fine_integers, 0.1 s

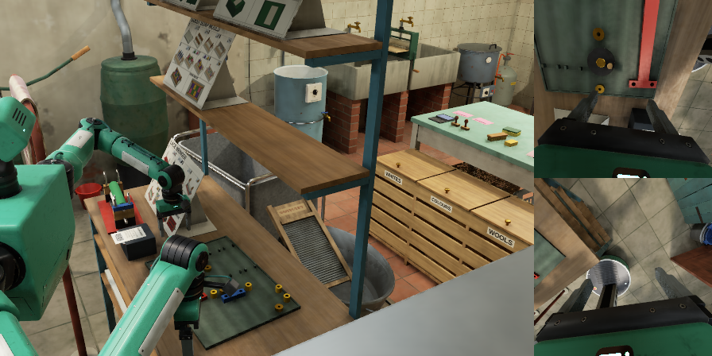R 506 -279 1186, 0 0 -100, 0 -100 0, 110. L 379 449 1005, -1 0 -100, -91 -41 1, 86. Base. Camera 621 -1097 1957, 5 90 -44, 100 -5 0
50577,-27871,118590,31404,0,-31,11000,37924,44873,100499,26335,-17000,-99,8578,0,0,0

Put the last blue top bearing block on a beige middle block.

50563,-27878,118594,31416,-2,-15,11000,41441,41151,99494,26324,-17009,-30,8578,0,-2,-1
